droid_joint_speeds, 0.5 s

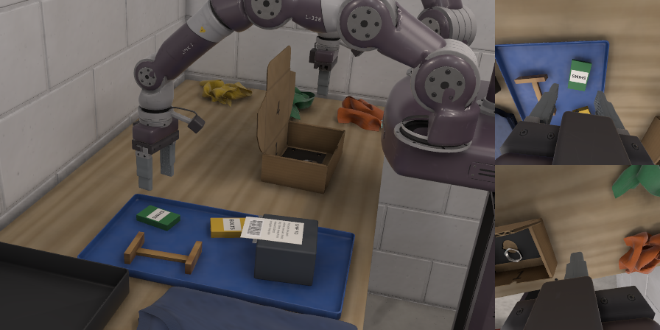R joints 39 28 28 100 0 24 -37, 348 -422 948, 0 0 -100, -2 -100 0, 0. L joints 0 60 13 60 0 47 -10, 582 189 913, 0 0 -100, -18 -98 0, 66. Torso joints 781. Base. Camera 115 1182 1476, 24 -87 -44, -95 -29 6

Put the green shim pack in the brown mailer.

[0.00, 0.00, 0.00, 0.00, 0.00, 0.00, -0.01, 1.00, -0.01, 0.41, 0.00, -0.27, 0.00, -0.15, 0.01, 0.30, 0.001, 0.000, 0.000, 0.000]
